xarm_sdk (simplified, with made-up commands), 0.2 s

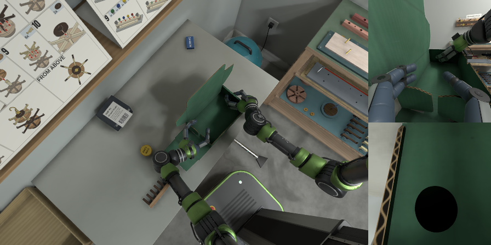R 533 -257 33, 78 3 -63, -6 100 -4, 3, tips 0 -13 142, 12 8 143, -12 7 146. L 508 -38 81, 34 -93 -11, -93 -33 -14, 51, tips 0 35 145, 12 -34 146, -12 -34 147. Base. Camera 328 210 1159, 22 -18 -96, -66 -75 -1
right.set_servo_cartesian([533.1, -257.3, 32.8, -176.6, 51.0, -173.8])
right.set_gripper_position(23)
right.move_thumb(0.0, -13.2, 142.0)
right.move_index(11.5, 7.7, 142.9)
right.move_middle(-11.5, 7.1, 145.7)
left.set_servo_cartesian([507.7, -38.2, 81.3, -128.4, -79.7, -121.8])
left.set_gripper_position(347)
left.move_thumb(0.0, 34.8, 144.8)
left.move_index(11.5, -33.6, 146.4)
left.move_middle(-11.5, -33.9, 146.7)
base.move(0.0, 0.0, 0.0)

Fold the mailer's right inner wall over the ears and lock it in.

right.set_servo_cartesian([532.7, -256.3, 22.0, -176.0, 53.0, -174.7])
right.set_gripper_position(0)
right.move_thumb(0.0, 7.2, 131.2)
right.move_index(11.5, -2.9, 138.0)
right.move_middle(-11.5, -13.8, 134.6)
left.set_servo_cartesian([503.1, -37.9, 71.1, -128.7, -80.3, -121.4])
left.set_gripper_position(366)
left.move_thumb(0.0, 38.8, 144.6)
left.move_index(11.5, -33.1, 146.6)
left.move_middle(-11.5, -32.0, 146.5)
base.move(-0.2, 0.1, 0.0)
